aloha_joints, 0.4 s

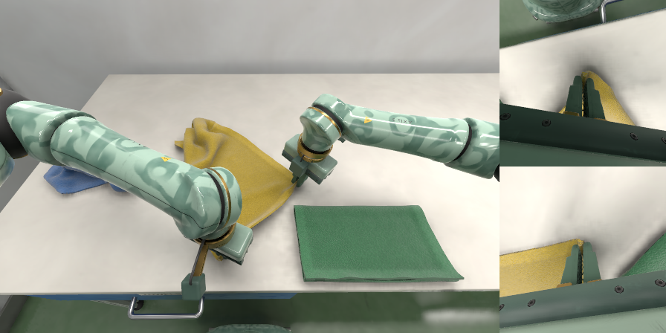R joints 86 35 -88 105 -136 99 86, 491 -127 815, 4 5 -100, -73 -68 -7, 4. L joints 97 21 -103 133 106 -99 119, 307 53 836, 0 -1 -100, 42 91 -1, 4. Torso joints 244. Base. Head 0 52. Camera 182 0 1270, 62 0 -79, 0 -100 0
[1.694, 0.366, -1.801, 2.323, 1.854, -1.721, 2.077, 0.04, 1.504, 0.615, -1.536, 1.832, -2.378, 1.734, 1.507, 0.04, 0.244, 0.000, 0.000, 0.000, -0.001, 0.908]

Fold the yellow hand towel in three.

[1.721, 0.386, -1.768, 2.324, 1.909, -1.736, 1.928, 0.00, 1.551, 0.601, -1.533, 1.824, -2.349, 1.789, 1.488, 0.00, 0.244, 0.000, 0.000, 0.000, -0.003, 0.908]
